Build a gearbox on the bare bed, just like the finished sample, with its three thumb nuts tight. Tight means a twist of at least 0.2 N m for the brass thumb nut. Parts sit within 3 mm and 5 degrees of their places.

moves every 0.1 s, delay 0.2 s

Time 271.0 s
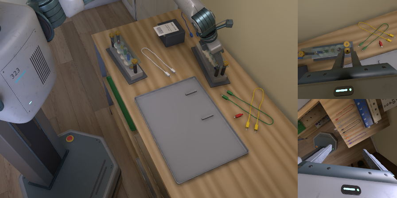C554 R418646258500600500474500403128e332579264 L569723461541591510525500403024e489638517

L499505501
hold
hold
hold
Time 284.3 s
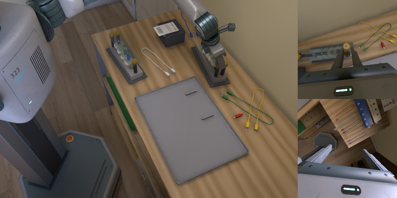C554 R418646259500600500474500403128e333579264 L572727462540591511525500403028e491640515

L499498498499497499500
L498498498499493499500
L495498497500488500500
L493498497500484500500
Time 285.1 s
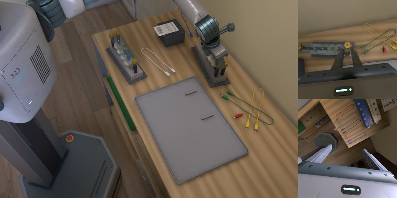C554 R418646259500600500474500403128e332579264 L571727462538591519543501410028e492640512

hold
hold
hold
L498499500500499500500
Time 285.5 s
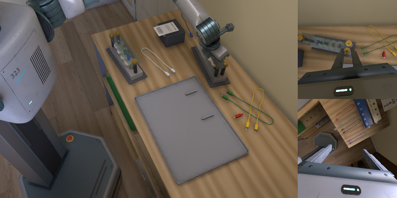C554 R418646258500600500474500403128e332579264 L569726461535591523555500417027e494640509

L498500500500499500473
hold
hold
hold
L499500500500502500500
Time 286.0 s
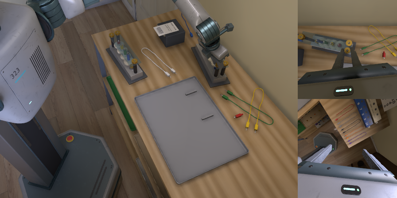C554 R418646258500600500474500403128e332579264 L568726461535591524556500417024e494640509

L499500500500508500500
L499500500500515500500e493497510
L499500500500521500500
L499499500500523500500
L499499500500517500500
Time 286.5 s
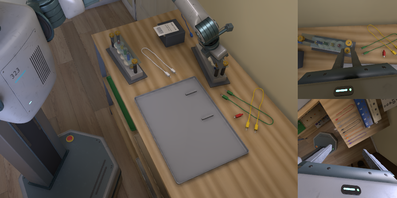C554 R418646258500600500474500403128e332579264 L568726461536591522553500415024e493640510

hold
hold
hold
hold
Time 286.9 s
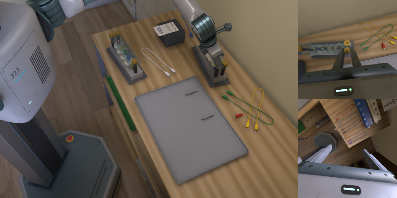C554 R418646259500600500474500403128e332579264 L568726461540591514532500405024e490639515

hold
L500499500500507500500
L500499500500512500500
L500499500500512500500
hold
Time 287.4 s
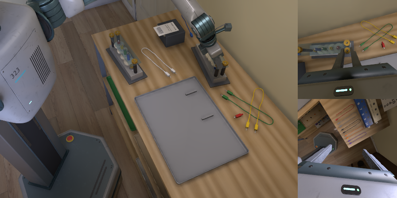C554 R418646258500600500474500403128e332579264 L568726461540591513530500405024e490639515

hold
hold
hold
L499499500500506500500
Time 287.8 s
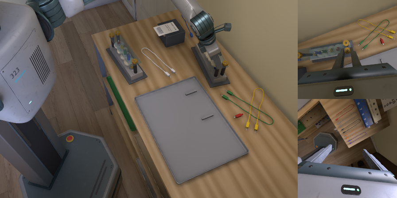C554 R418646259500600500474500403128e333579264 L568726461541591509520500402024e489640518

L499499500500511500500
L499499500500511500500
hold
hold
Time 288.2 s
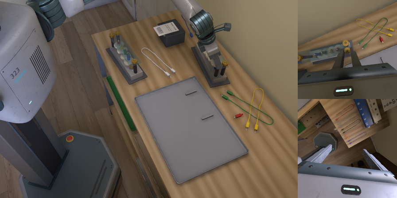C554 R418646258500600500474500403128e333579264 L568726461541591506513500401024e488640519

hold
hold
L500499500500501499510
L500499500500501499503
L500499500500500500500
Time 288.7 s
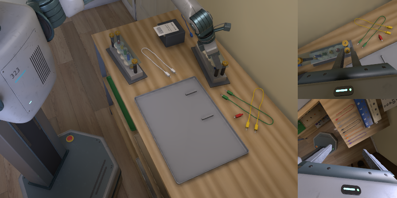C554 R418646258500600500474500403128e332579264 L568726461542591504509500400024e487640520

L499500501500496500500
L499499501500491500500
L499499500500488500500
L499499500500487500500e508498490
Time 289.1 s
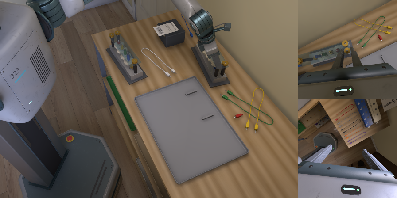C554 R418646258500600500474500403128e332579264 L569726461542591504510500400027e487640520

hold
L498500501500495500500
hold
L499499500
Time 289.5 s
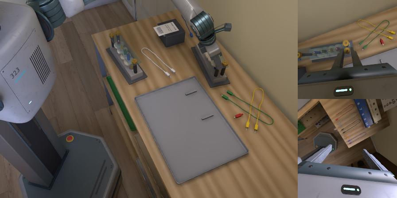C554 R418646258500600500474500403128e332579264 L569727461541591510522500403027e489640517

hold
hold
hold
L496499496
L495499494
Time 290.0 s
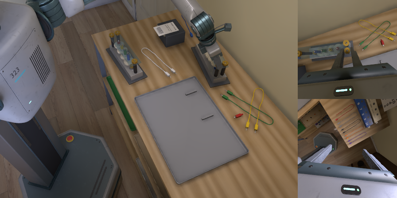C554 R418646258500600500474500403128e332579264 L569727461541591510524500403027e489640517

L499499495
L506499498
L512499500
L515498502
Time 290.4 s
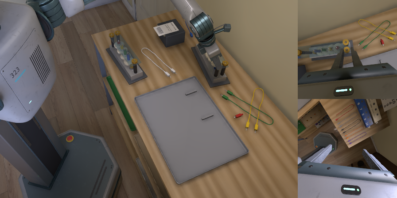C554 R418646259500600500474500403128e333579264 L568727461541591511524500403028e489640517

L512499507
L506499510
L495499508
L484499503e492498510
